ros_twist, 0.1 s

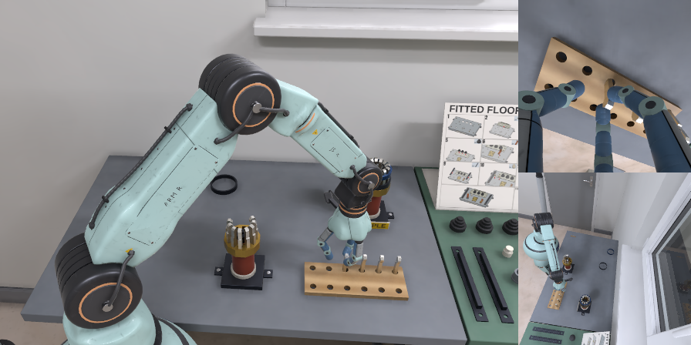R 271 -448 928, 0 0 -100, -1 -100 0, 25, tips 0 -34 147, 13 5 149, -13 5 149. Base. Camera -472 -295 1755, 78 5 -62, 6 -100 -1

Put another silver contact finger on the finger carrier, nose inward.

twist: {linear: {x: 0.000, y: 0.000, z: 0.070}, angular: {x: 0.00, y: 0.00, z: 0.00}}
gripper: {position: 0.010}
thumb: {thumb_x: 0.000, thumb_y: 0.000, thumb_z: 0.000}
index: {index_x: 0.000, index_y: 0.000, index_z: 0.000}
middle: {middle_x: 0.000, middle_y: 0.000, middle_z: 0.000}
cmd_vel: {linear: {x: 0.000, y: 0.000}, angular: {z: 0.00}}
